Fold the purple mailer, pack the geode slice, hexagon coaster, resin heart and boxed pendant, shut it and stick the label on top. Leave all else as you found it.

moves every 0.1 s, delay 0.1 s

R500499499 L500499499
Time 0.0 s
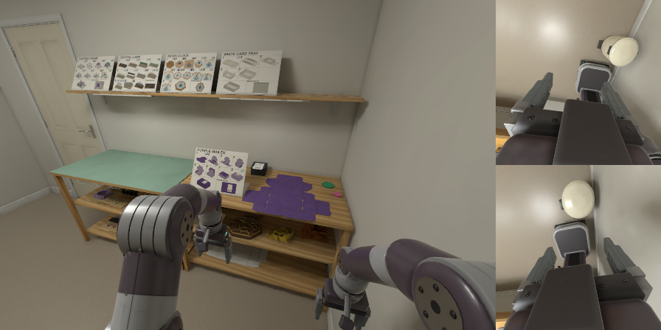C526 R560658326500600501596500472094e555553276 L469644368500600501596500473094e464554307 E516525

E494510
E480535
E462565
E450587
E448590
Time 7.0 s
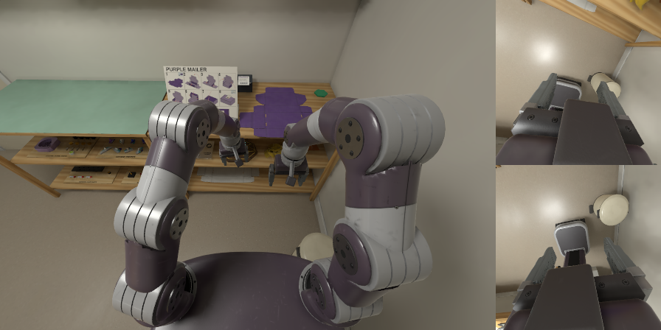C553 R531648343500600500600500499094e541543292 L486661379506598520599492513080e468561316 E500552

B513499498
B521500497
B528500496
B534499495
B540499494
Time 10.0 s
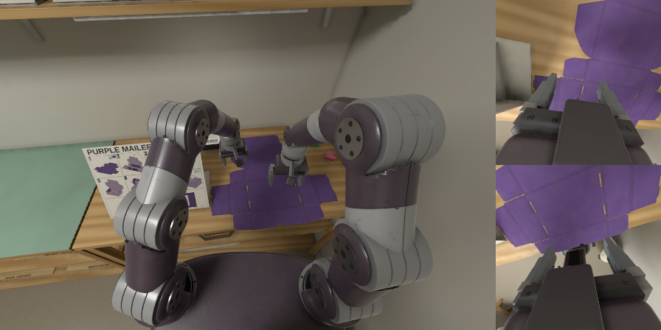C553 R531648343500600501600500499094e539543293 L485661380505598520599492513080e467561316 E500552

R508509513500499501500 L499512501497501500500
R514516523501498501500 L499521501494501499500
R520521530501497501500 L499527500492501499500
R524524534501497502500 L498530499492501499500
R525526536502497502500 L498529499492501498500
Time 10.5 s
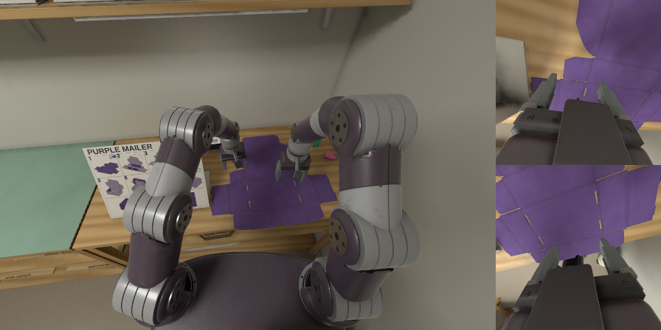C553 R538656354498600500600502502080e542548303 L484671380506599510599493513080e467568322 E500552

R526526537503497501500 L499523499494501499500
R526526537502497501500 L499514499496501499500
R526526537502497502500 L500506498
R525526537502497502500 L500501498500500500500
R524525536503498501500
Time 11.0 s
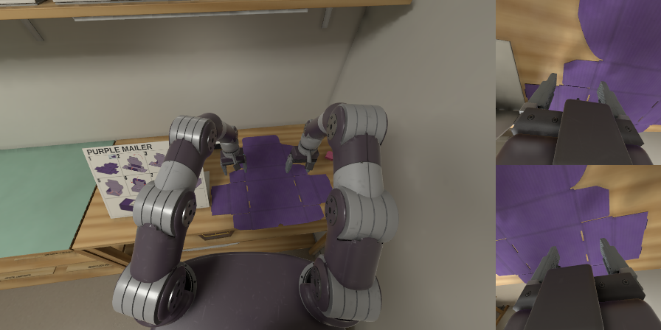C553 R552671375493600502599507508080e550565321 L484681380508600501599492512080e467578328 E500552

R523523532503498501500
R517516524
R510510515502499500500
R504504507
R501501502
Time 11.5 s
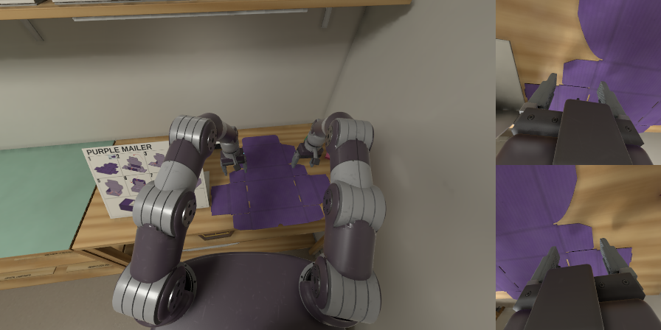C553 R561680388491600504599508512080e557582330 L484681379508600501599492512080e467578328 E500552

L499499499
hold
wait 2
R499498498
R499497498
R499498499
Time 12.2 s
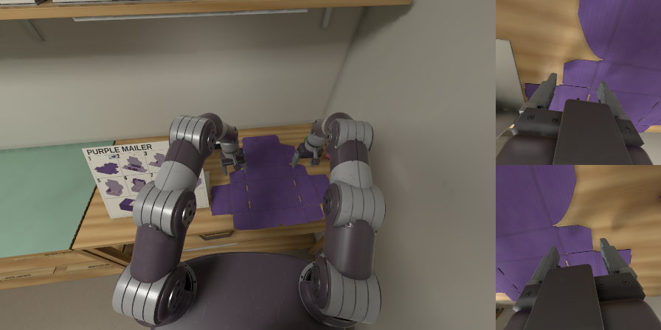C553 R562680389492600504599508511080e557582331 L484680379508600501599492512080e467578328 E500552

hold
hold
hold
R498508498498499500500 L500507498
R497516496497499500500 L501515496
R497519496497500500500 L501517497
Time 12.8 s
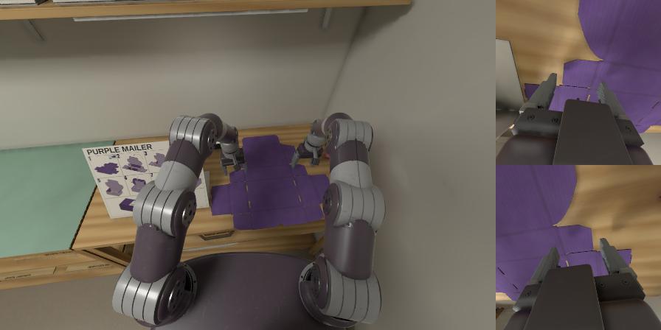C553 R561682389492600503599508512080e557584332 L484682379508600501599492512080e467579328 E500552

R497516498 L501515498
R497511499499500499500 L501512499
R498507499 L501507499
R499503498 L500503499
L500502499
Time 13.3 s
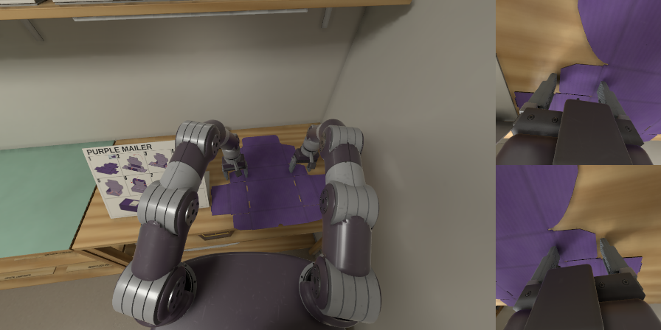C553 R560689388493600500599507512080e556590334 L485689379507600501599492512080e468583330 E500552

hold
hold
R497500498 L502500499
R495498498 L504499499
R493498498 L506499500
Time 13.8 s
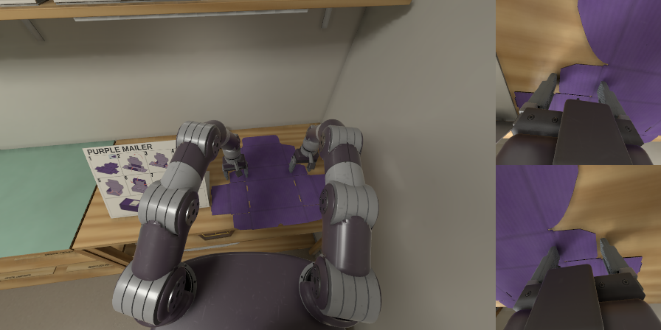C553 R560689388493600500599507512081e556590334 L485689379507600501599493512081e469584330 E500552

R493498498 L507499500
R495497498 L505498499
R496496498 L504497499
R495494498 L504493500
R494490498 L504488500
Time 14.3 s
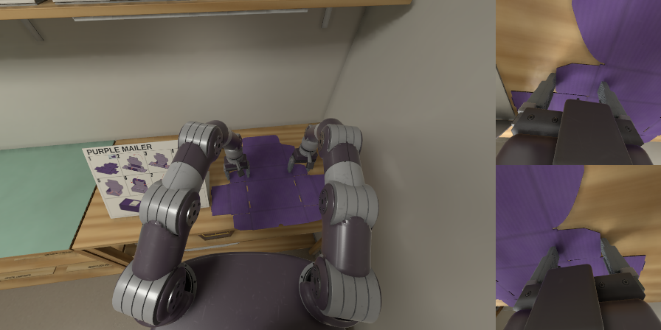C553 R558688388493600500599507512082e555588333 L487689379506600501599494512082e470584330 E500552

R493486498501500502500 L506484501
R493485498 L506484501
R499496499 L500495500
R507509500 L492508498
R508514500 L492514498
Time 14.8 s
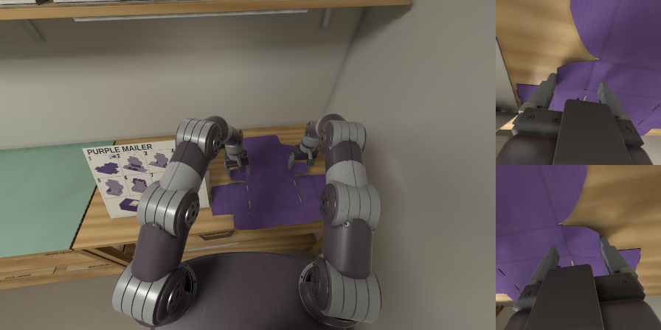C553 R558683388493600501599507512080e555585333 L487684379507600501599493512080e470580329 E500552

R503512499 L496512499
R496506498500500500500 L503506499
R491500498 L507500499
R492493498 L506493500
R493487498 L505486501
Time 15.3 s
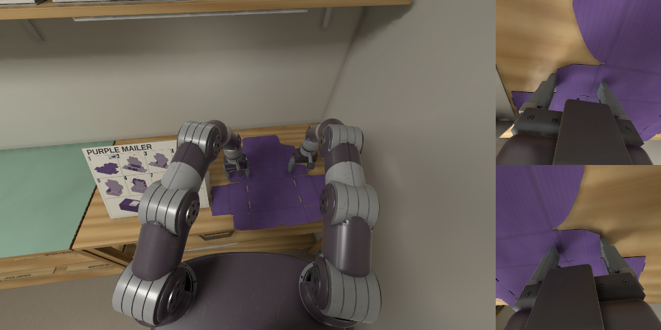C553 R559689388492600500599508512082e555589333 L487689379507600501599493512082e469583330 E500552

R491482498501500501500 L507481501
R489480498 L510480501
R487481498501500502500 L513480501
R485483497 L515482502
R481487497500500501500 L518487502501500499500
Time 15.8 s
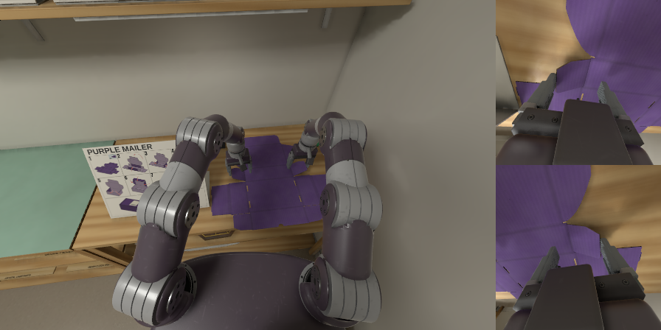C553 R555679388493600502599507512081e553581331 L490680380506600501599493512082e471579328 E500552

R478491497500500500489 L521491503501500500489
R481494497 L518494502
R486497497499500501479 L513497500501500499482
R490498498 L509499500
R492499498500499501485 L507499500501500499485
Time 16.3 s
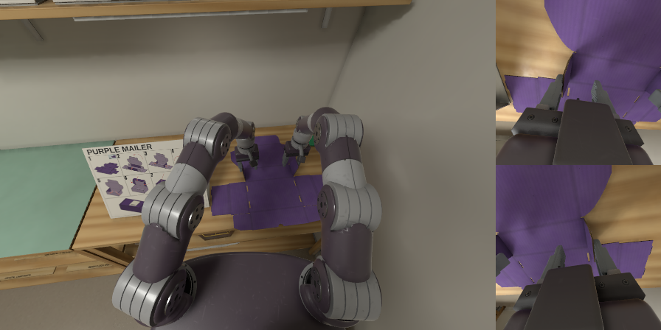C553 R546675386493600502599507512052e548577329 L499675381506600502599494512053e475578326 E500552

R491500498500500503500 L508500500500500497500
R490500498500500506491 L509501500500500493490
R488503498500500510500 L510503501500500490500
R487506497500500513500 L511506501501500487500
R488509497500501514500 L512509500502500486500
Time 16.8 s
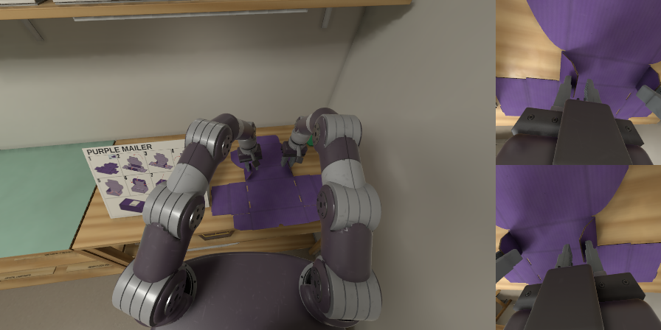C553 R541676386484599501598516512028e548578330 L504676381515599502598485512028e475580327 E500552

R488510498500501513500 L511511500502500486500
R489512498500500511500 L509512500502500489500
R491513498500500509497 L507512500501500492500
R494511498500500506500 L505512500500500494500
R496509498500500503500 L503510499
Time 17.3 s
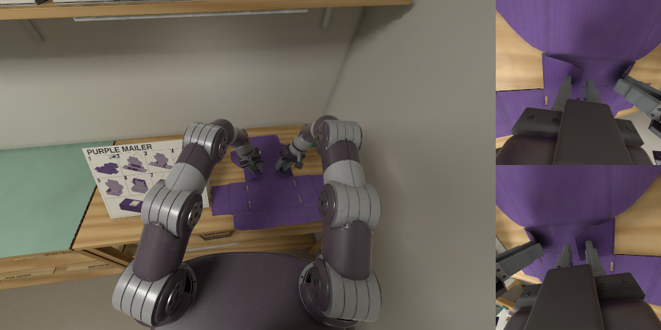C553 R535682385463593501592537511025e552584332 L510683382536593505593464511028e473584329 E500552

R497506498 L502506499501500498500
R499502498 L500501499501500500500
R502492499500500496500 L497492498500499504500
R506482500500500492505 L494483498499500508503
R510475501501500487500 L490476498498501512500
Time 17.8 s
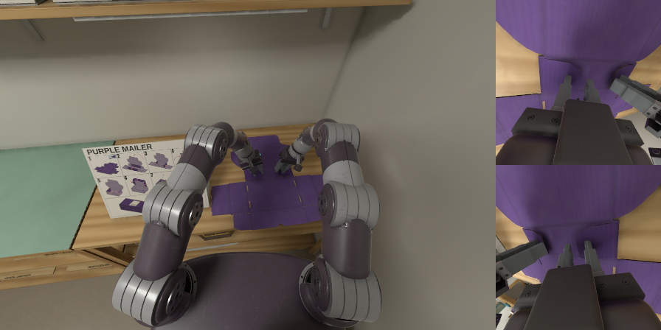C553 R535684385463593501592537511025e552585332 L510684382536593505592463512028e473585329 E500552

R513473501501500483513 L486473498498500516511
R512473501501500483500 L486473498500499517500
R510475500501500486510 L488475497502499515510
R508483494500500491500 L493482492501500509500
R506490485499499496530 L497490484499500504530
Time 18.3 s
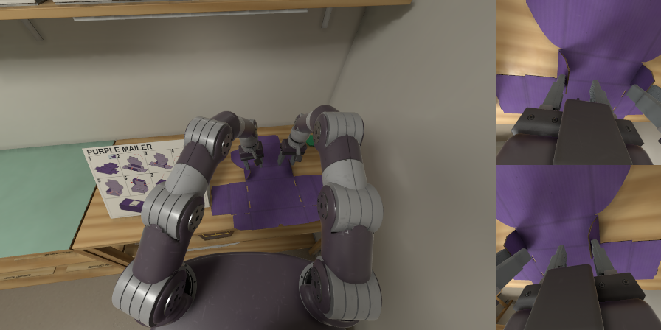C553 R541671385488599503599512512050e546574327 L504671381511599505599488512050e476576325 E500552

R508495474498499498500 L497495473498500501500
R512497465497500499500 L495497462497500501500
R517502459 L492501456
R521506457 L489507453498500500500
R523510456 L487510452
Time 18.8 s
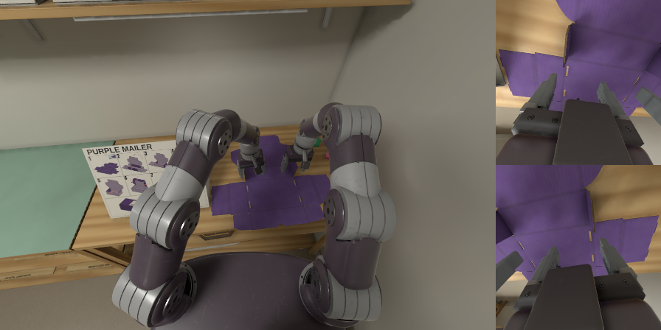C553 R547669371492600500599508512080e549565320 L502670365508600502599492513080e476566317 E500552

R523512457499500499500 L486511453
R524512458 L485512453
R524512458 L485512453499501500500
R522511460 L486512455
R519510464 L488510460
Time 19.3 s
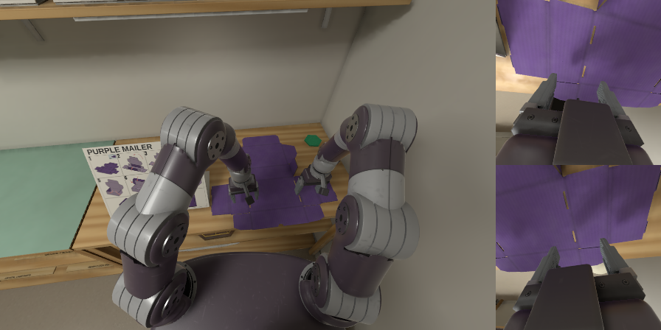C553 R560676348492600499599508512080e557560313 L495676340508600501599492512080e474559308 E500552

R514507473 L491507471499500500500
R510505483 L493505481
R505502492 L496502490
R501500497 L499500496499500500500
hold
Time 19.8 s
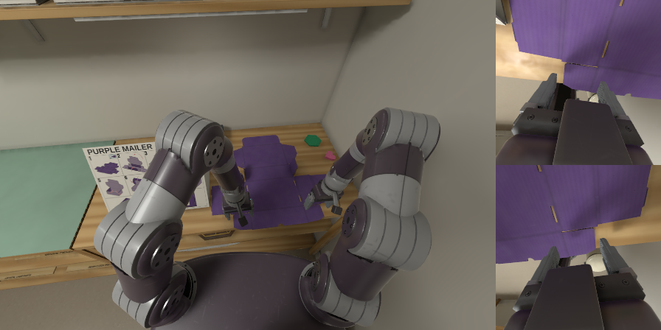C553 R567680336492600499599508512080e562560309 L491680327508600500599492512080e474558305 E500552

hold
R502508498 L500508499498500500500
R503517497500501501500 L501517499497500500500
R502519499 L502518499497500500500
R499516499500500500500 L502515499497500499500
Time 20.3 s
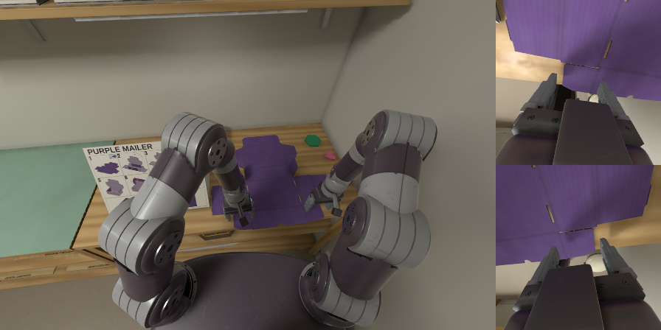C553 R568684336492600499599508511080e564563311 L491684327508600497599493512080e476562308 E500552

R497511498 L501511499
R497507498 L500508499
R498503498 L500503499500500500500
hold
hold
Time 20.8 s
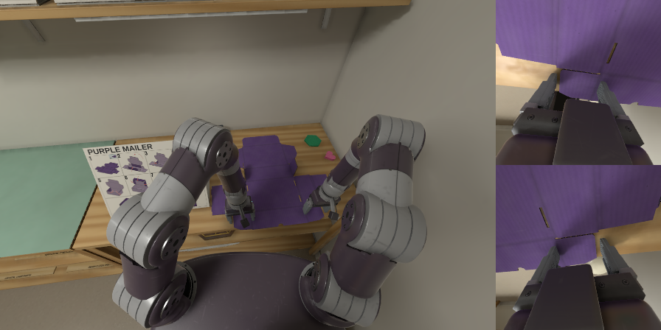C553 R568690336492600500599508511080e564567315 L492690327508600494599493512080e477567311 E500552

R497500498 L501501500
R495499498 L503499500501500499500
R492499498 L506499500
R492499498 L508499500
R494498499 L505498500
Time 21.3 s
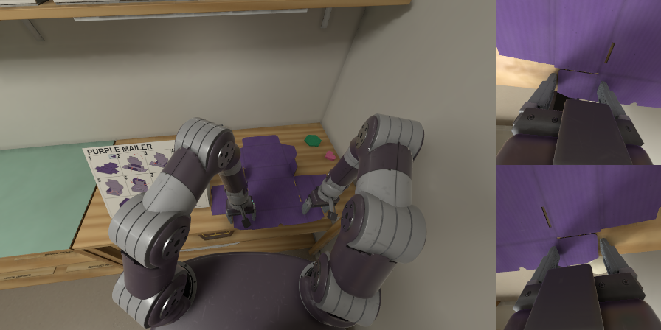C553 R566689335492600499599508511081e563567314 L493689327507600495599494513080e478566310 E500552

R496497499 L503497500
R496493498 L503493501502500498500
R495489497 L504488501503500498500
R494485497 L506484501503500499500
R494486498 L506484502503500499500
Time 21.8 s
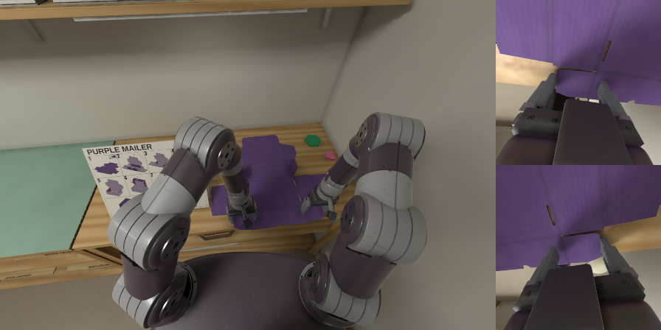C553 R565687335493600499599507511082e562564313 L494687326507600496599493513082e478564309 E500552

R500497499 L499495501501500499500
R507508500 L492507500498500498500
R508513501 L492513500497500498500
R503512500 L496512499498500499500
R496506498 L503506499
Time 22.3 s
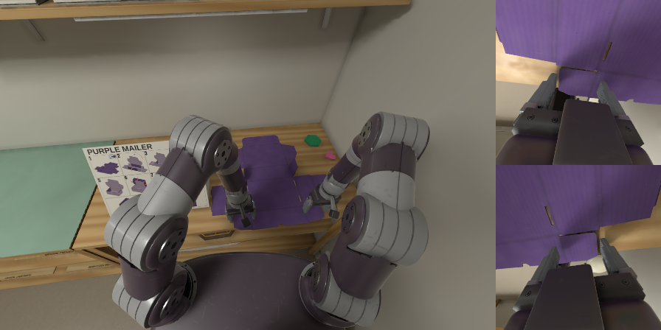C553 R567687335492600499599508511080e564565313 L492687327508600495599492513080e477565309 E500552

R491500497 L508500499
R492493498 L506493500502500500500
R494487498 L504487501503500500500
R492482498 L507482502504500499500
R490480498 L509480502505500499500
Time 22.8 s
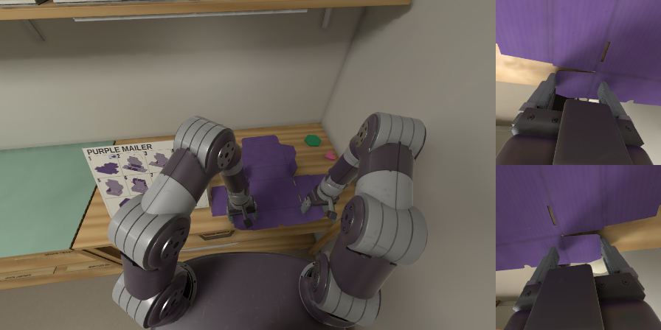C553 R565686335493600499599507511082e562564312 L494687326507600496599493513082e478564309 E500552

R487481497 L512480502
R485483497e490486494 L515482503502500499500e501493492
R481487497500500501500 L519486504
R479491497500500500490 L521490503501500500489
R482494497 L518494502500500500500
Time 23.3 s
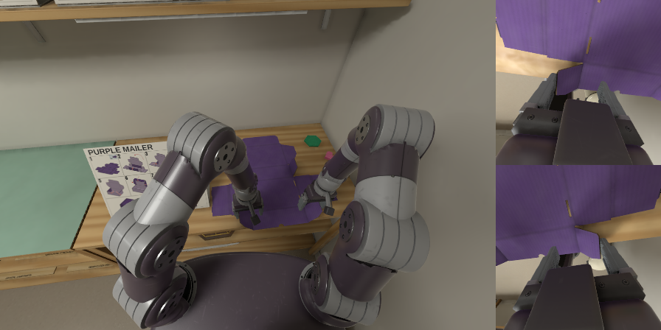C553 R559678335493600499599507511080e556557308 L501678328507600501599493513080e480558303 E500552

R486497498500500501476 L513497501500500499476
R490498498 L509499500
R492499498500500501485 L507499500500500499485
R491500498500500503500 L508500500500500496500
R490501498499500506491 L509501500501500493491
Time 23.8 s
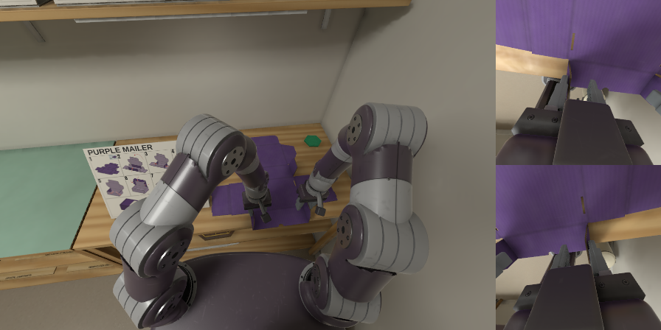C553 R552676333493600499599507511037e552555307 L508676328507600501599493513037e483558302 E500552

R489503498499500510500 L509504500501500490500e497503504
R487506498499500513500e505505501 L510506501499501488500e494507506
R487508498498500514500 L511508502496501486500
R487511498498500514500 L512510502495502485500
R489512499499500511500 L511511501496502487500
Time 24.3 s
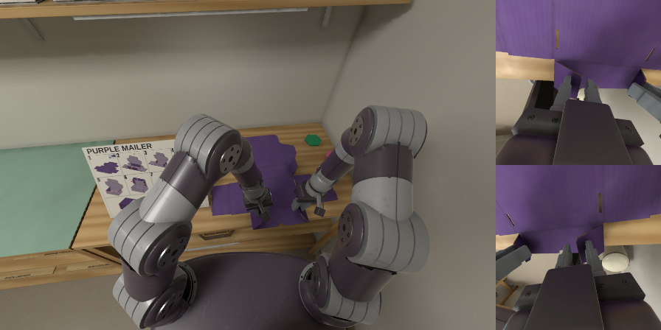C553 R546678333474597496596526511028e555558309 L513678329525597498596475513029e481561304 E500552

R491513498500500508497 L509512500498501490497
R493511498500501505500 L506511500499501494500
R495509498500501503500 L503509499500500497500
R497506499 L501506499500500498500
R499501498 L499501499500500500500
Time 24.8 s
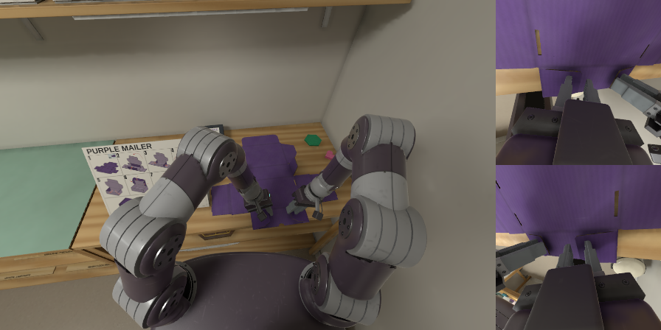C553 R542684333461592496592539510025e559566313 L518684330539592494592462512025e479570307 E500552

R503491499500500496500 L497492499501500504500
R506482500501500492505 L494484498501499507503
R509476500502499487500 L492482498502499509500
R512474500501499484511 L492485497504499510505
R512474501501500484500 L492486498505498510500
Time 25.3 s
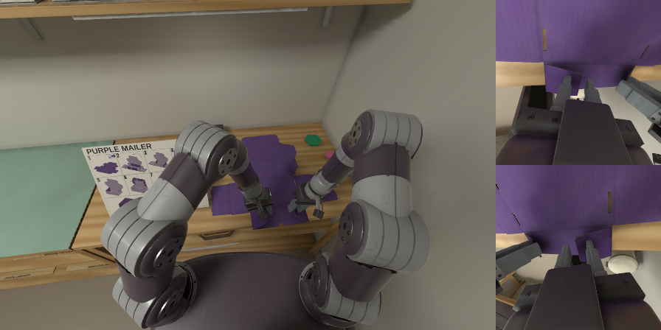C553 R544679332472596497595528511030e555559309 L516680330531595496594469512028e480564305 E500552

R512477502501500486510 L492486498504499511510
R511482502501500491500 L492482498502500512500
R513488503500500496530 L490479498500500512509
R523491506 L487483499500500509500
R533492510500500499500 L484488500500500504530
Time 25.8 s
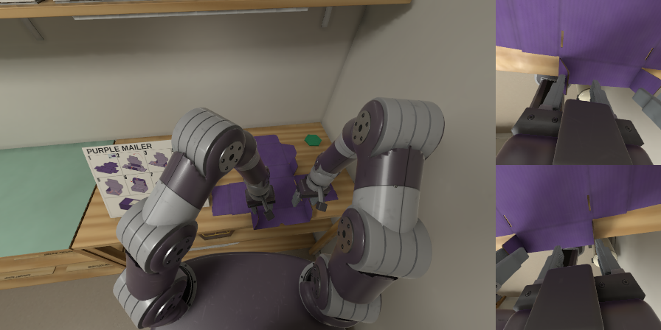C553 R551668334491600499599509511079e551550302 L511671329512599501599488512050e482554300 E500552

R540497513 L476490501
R543503515 L465491501
R543511515 L456497503500500501500
R541518514 L452503504
R536523512 L453511504499500501500
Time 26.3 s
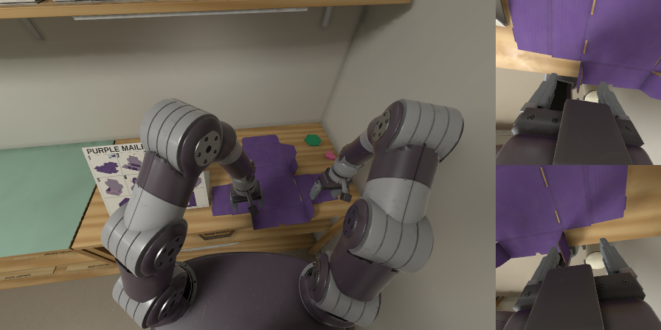C553 R573669341491600499599509511080e563554306 L496666330509600501599491512080e473549299 E500552

R532524510 L455518502
R524519508 L459523502
R515513504 L465524501499500500500
R507506501 L473519500
R501501500 L482513500
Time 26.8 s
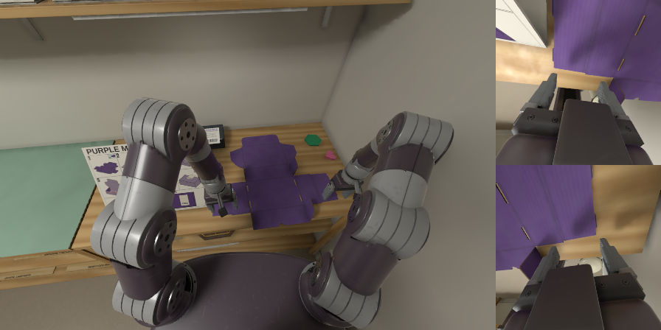C553 R588680346491600498599509511080e574565313 L473676332509600499599491512080e462554308 E500552

L491507500
hold
hold
L499499499
R499500500 L499501499
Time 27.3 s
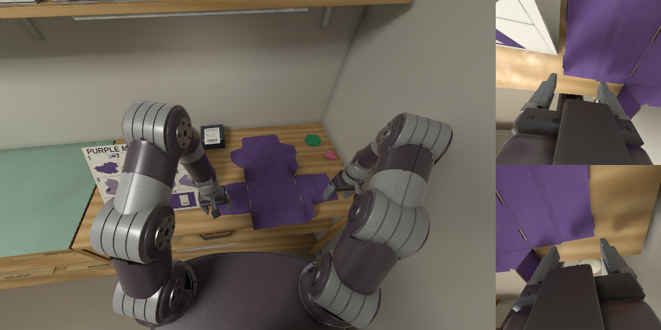C553 R589680347492600499599508511080e574566313 L469680333508600499599492513080e460557311 E500552

R500507502501499500500 L499508498499499500500
R501515504501498500500 L500515497497498500500
R500518503 L501517498497499500500
R498516501 L501516499497500500500
R497511499 L501512499
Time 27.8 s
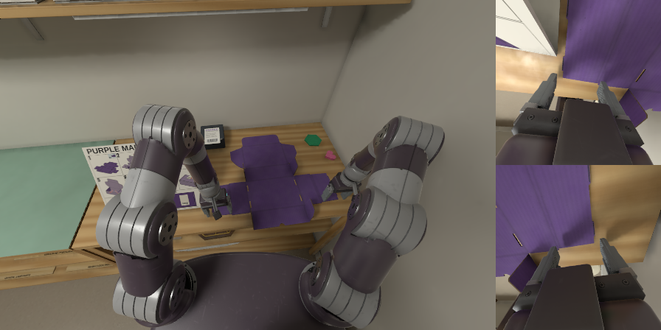C553 R589686348492600499599508513080e576570316 L469686332508600496599493514080e461562315 E500552

R497507497 L500507499499500500500
R498504498 L500503499
L500503499
hold
hold
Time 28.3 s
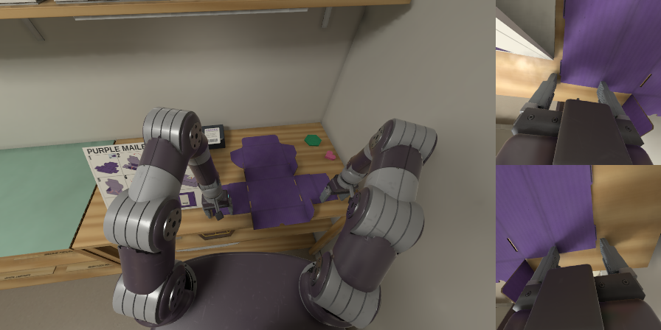C553 R589689349493600500599506513080e576572318 L470689333507600494599494514079e462565319 E500552

R497500498 L502501499500500498500
R495498497 L504499499
R492498497 L506499500500500498500
R492499498 L507499500
R495498499 L506499500
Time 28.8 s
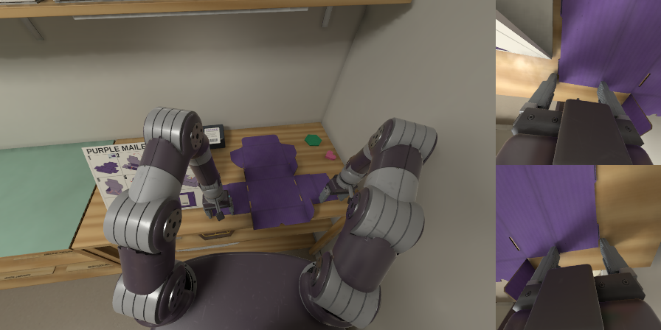C553 R587689348493600499599507513080e575572317 L471689332507600494599494514081e463565317 E500552

R497497498 L503497500
R497493498 L503493501501500499500
R495489497 L503489501503500499500
R493486497 L504485501503500499500
R493486497 L505484501503500499500
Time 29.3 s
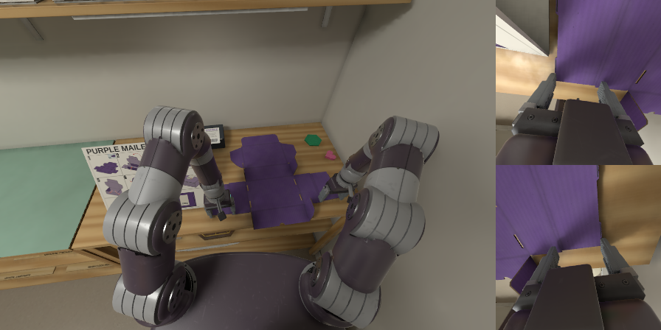C553 R586686348493600500599507513082e573569315 L472687332507600496599494514082e463563315 E500552

R500496498 L499495501501500498500
R507509499 L491507500498501498500
R507514501 L491512499497501498500
R503512500 L496512499498500499500
R496506498 L503507499
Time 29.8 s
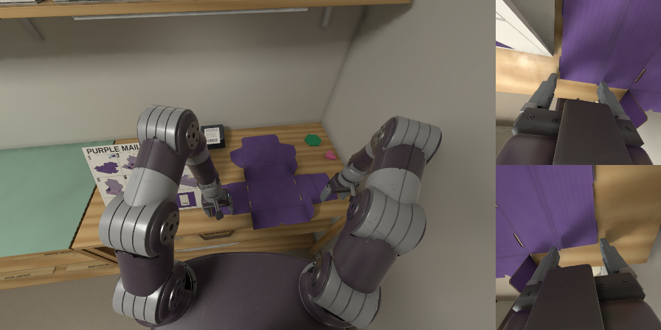C553 R588686348492600499599508513080e575570316 L470687332508600495599493514080e461563316 E500552

R491500497 L508501500
R492493498 L507493500502500500500
R494487498 L504486501503500500500
R492482497 L506481502504500500500e503485490
R489480497 L508480501504500500500
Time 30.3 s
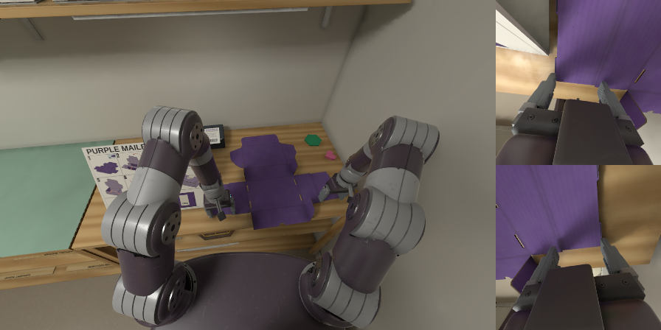C553 R586685348493600500599507513082e573569315 L472686332507600496599494514082e463562315 E500552

R486481497 L512480502504500499500
R485484496499500501490 L513483503503500499490
R487488496500500498500 L512486503501500503500
R489493497500499495468 L511491503499500506471
R489498497500499496500 L511496503
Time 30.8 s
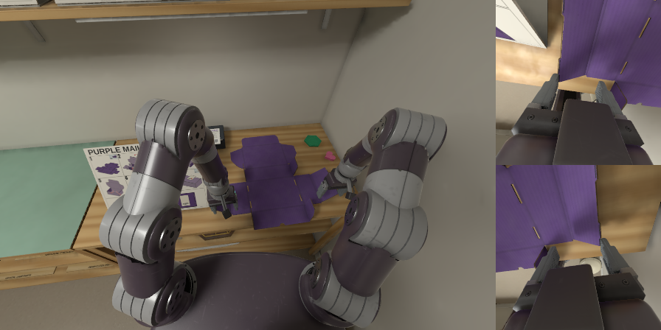C553 R582677348496600501599503512081e568562312 L477678333503600501599497515073e467555310 E500552

R487499497500500499460 L512499502500500500476
R488500496499500501460 L508500501
R495500498499500501460 L503500500501501500474
R501500499500500501466 L498500498
R505500500 L495500498500500499500
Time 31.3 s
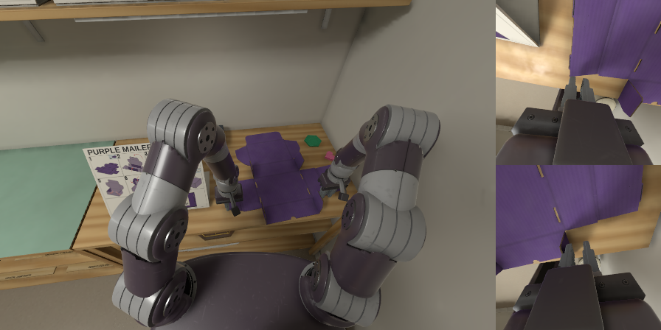C553 R577677347501600500599499513004e564560312 L481677334499600500599501514000e471556309 E500552

L495500498
R501498499 L497499499
R499493499 L499494499
R498488499 L500488499
R497484499 L502484499
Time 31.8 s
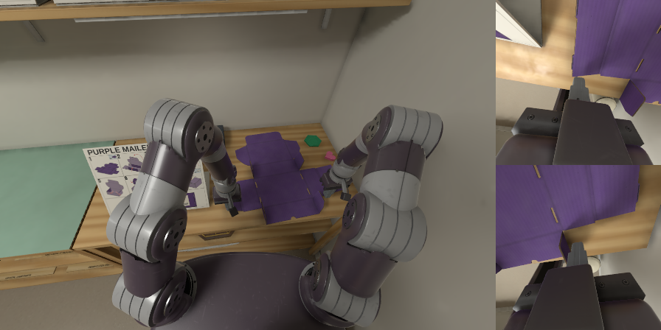C553 R578676347500600500599500513000e565560311 L480676333500600500599500514000e470555308 E500552

R495481499 L504482500
R492479498 L507479501
R488478498 L510478501
R484477498 L515478502
R481478497 L518480502
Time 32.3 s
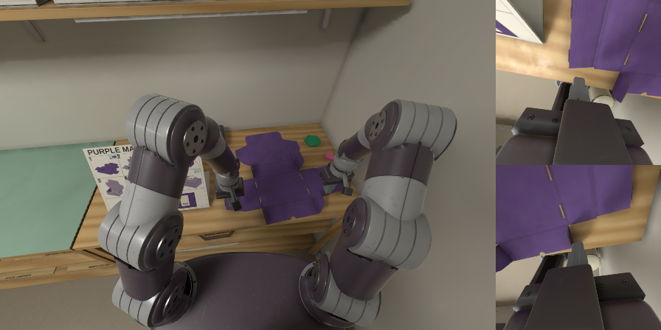C553 R575666346500600501599500513000e561554306 L483666334500600500599500514000e469549301 E500552

R478482496 L521483503
R476486495 L522486503500500500500
R477491497 L521490502
R480494497 L519494502
R487497497 L512497501
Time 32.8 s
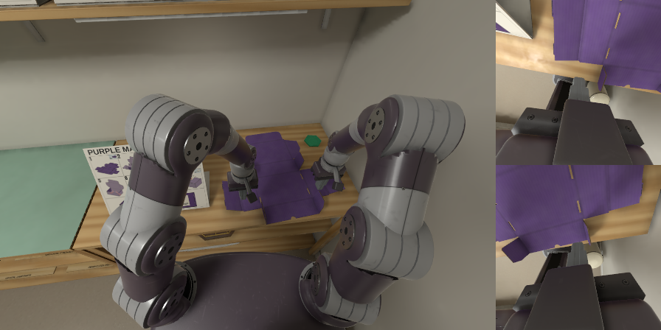C553 R563657345500600501599500513000e553548300 L494657335499600500599501514000e472547297 E500552

R494498498500500500530 L504499500500500500530
R498499499
R500499499500500501535 L498499499500500499525
R502495499 L497495499
R502489500500500500500 L497490499500500500500
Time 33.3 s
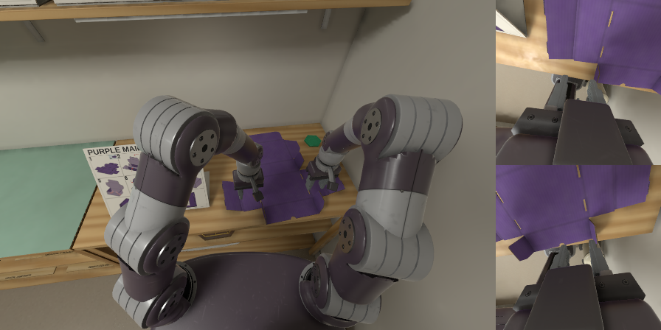C553 R560656345500600501599500513040e552547299 L498657336500600500599500514040e474547297 E500552

R501483500 L498484498
R499481499500499500490 L499481499500501500490
R496489500500496500500 L499488498500504500500
R493500501500492500500 L500498497500508500500
R489505503500487500500 L501504497500513500500
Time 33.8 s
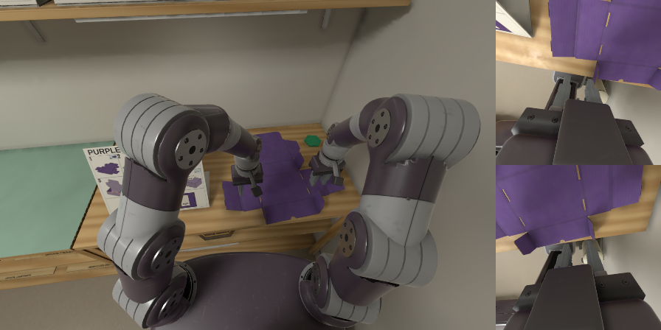C553 R560650345500600501599500515030e551544296 L497650336500600500599500512030e471544294 E500552

R486507503500483500500 L501506496500517500500
R484508503500482500500 L501506495500518500500
R484507503500481500500 L501506494500518500500
R484507503500481500500 L501506494500518500500
R484508503500482500500 L501505495500519500500
